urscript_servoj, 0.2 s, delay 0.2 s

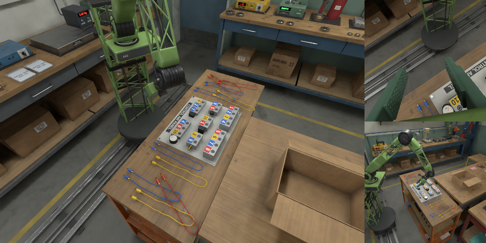R joints 7 45 106 -8 72 -7, 671 -105 293, -69 -6 -72, -10 99 1, 64. Torso joints 816. Base. Camera 1388 -382 883, -58 36 -73, 54 84 0
servoj([0.1159, 0.7882, 1.8546, -0.1481, 1.2547, -0.1223])
rq_move(98)
set_torso([0.816])
set_base([0.000, 0.000, 0.0000])

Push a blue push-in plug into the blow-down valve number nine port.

servoj([0.1116, 0.9905, 1.5780, -0.1958, 1.4683, -0.1571])
set_base([0.000, 0.000, 0.0002])
